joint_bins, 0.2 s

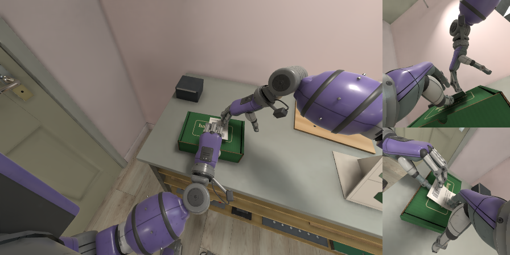R joints 96 31 -85 85 88 -62 -35, 516 -49 901, 2 -20 -98, 10 98 -20, 96, tips 15 -12 123, 21 106 124, 5 104 125, -13 106 121. L joints 14 13 -46 114 -88 -49 91, 444 22 913, 85 -4 -52, -52 -11 -84, 25, tips 16 -26 125, 21 -66 126, 4 -66 125, -13 -67 121. Torso joints 458. Base. Head 18 53. Camera 144 22 1335, 57 18 -80, 30 -95 0

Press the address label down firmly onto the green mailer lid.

129 129 128 129 128 127 129 255 128 128 128 128 128 128 128 128 128 128 128 128 128 128 128 128 128 128 128 69 128 129 128 128 128 128 128 128 128 128 128 128 128 128 128 128 128 128
